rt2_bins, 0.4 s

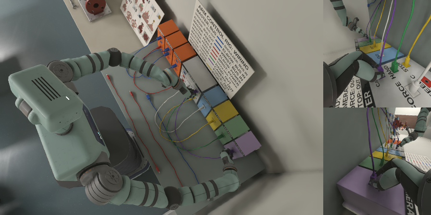R 603 -378 913, 76 6 -64, -8 100 0, 4, tips 15 28 104, 13 50 105, 5 38 53. L 597 -2 959, 76 -1 -65, 4 100 3, 3, tips 14 -29 104, 13 -52 105, 5 -38 52. Base. Camera 212 -318 2058, 16 28 -95, 88 -48 1

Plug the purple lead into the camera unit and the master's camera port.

0 125 129 128 132 129 126 255 128 128 128 128 128 128 128 128 128 125 127 128 124 129 131 255 128 128 128 128 128 128 128 128 128 128 128 128
